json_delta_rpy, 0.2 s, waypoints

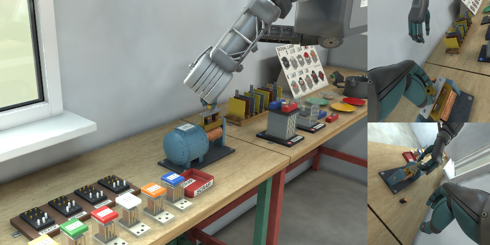R 539 -112 245, 39 11 -92, -17 98 4, 46, tips 15 16 124, 21 77 125, 4 77 125, -12 78 122. L 402 77 201, -1 -2 -100, -82 57 0, 23, tips 16 -28 124, 21 -65 125, 3 -66 125, -12 -61 122. Base. Camera -536 1266 707, 63 -69 -36, -74 -68 2

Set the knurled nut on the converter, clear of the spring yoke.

{"right": {"position": {"x": -11.6, "y": 14.4, "z": -0.1}, "rotation": {"roll": 2.2, "pitch": 2.3, "yaw": -6.5}, "thumb": {"thumb_x": 0.7, "thumb_y": -0.1, "thumb_z": -0.4}, "index": {"index_x": 0.0, "index_y": 0.2, "index_z": 0.0}, "middle": {"middle_x": 0.0, "middle_y": -0.1, "middle_z": -0.1}, "ring": {"ring_x": 0.0, "ring_y": -0.2, "ring_z": 0.0}}, "left": {"position": {"x": 0.1, "y": 2.1, "z": 10.9}, "rotation": {"roll": 0.1, "pitch": 0.0, "yaw": -0.3}, "grip": 0.07, "thumb": {"thumb_x": 0.5, "thumb_y": -11.1, "thumb_z": -2.7}, "index": {"index_x": -0.3, "index_y": 8.5, "index_z": -2.0}, "middle": {"middle_x": 0.3, "middle_y": 3.9, "middle_z": -1.6}, "ring": {"ring_x": 0.0, "ring_y": 0.1, "ring_z": 0.0}}, "base": {"forward": 0.0, "left": 0.1, "turn_left": 0.0}}
